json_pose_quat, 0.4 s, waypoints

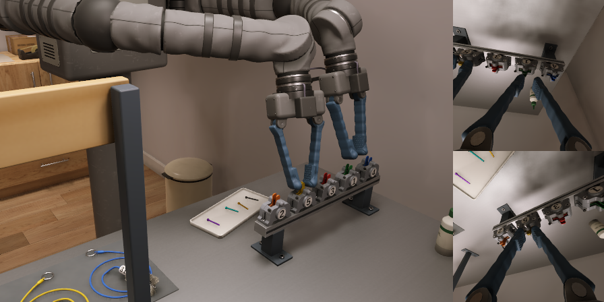R 723 -15 128, 32 -14 -94, 40 92 0, 15. L 739 136 152, 34 -3 -94, 10 99 0, 18. Camera 1105 -600 477, -65 65 -39, 70 71 3
{"right": {"position": [0.723, -0.015, 0.128], "rotation": [0.174, 0.199, 0.964, -0.036], "gripper": 0.015}, "left": {"position": [0.739, 0.136, 0.152], "rotation": [0.172, 0.051, 0.984, -0.009], "gripper": 0.018}}

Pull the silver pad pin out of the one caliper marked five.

{"right": {"position": [0.696, -0.011, 0.119], "rotation": [0.152, 0.066, 0.986, -0.009]}}
